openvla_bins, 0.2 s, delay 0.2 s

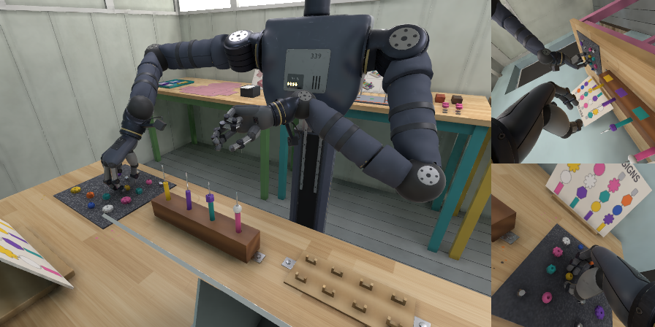R -343 60 755, 2 89 46, -57 39 -73, 22, tips 15 28 124, 24 64 126, 6 64 126, -10 41 66, -21 39 60. L -45 -43 609, -53 61 -59, 83 23 -51, 28, tips 15 -25 124, 24 -69 126, 6 -68 125, -10 -40 66, -21 -39 60. Base. Camera 407, -3 -89 -46

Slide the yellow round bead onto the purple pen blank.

128 128 128 127 128 128 27 128 129 128 128 127 128 128 126 128 128 128 128 128 128 128 128 128 128 128 128 128 75 128 128 128 128 128 128 128 128 128 128 128 128 128 128 128 128 128 128
